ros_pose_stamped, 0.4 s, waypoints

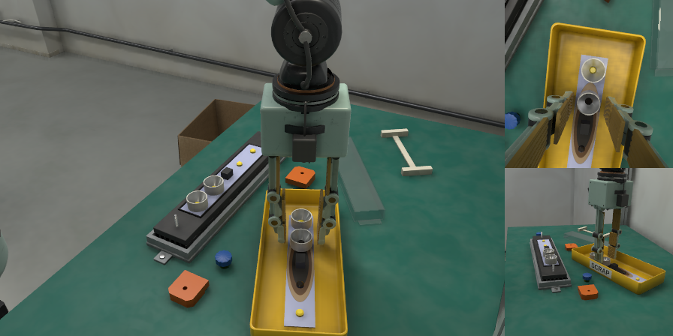R 297 -677 47, 0 0 -100, 41 -91 -1, 51. Camera -242 -914 578, 70 42 -57, 49 -87 -4
pose: {position: {x: 0.2967, y: -0.6773, z: 0.0466}, orientation: {x: -0.978, y: -0.208, z: 0.001, w: 0.003}}
gripper: {position: 0.0511}

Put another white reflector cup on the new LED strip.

pose: {position: {x: 0.2967, y: -0.6774, z: 0.0362}, orientation: {x: -0.978, y: -0.208, z: 0.000, w: 0.000}}
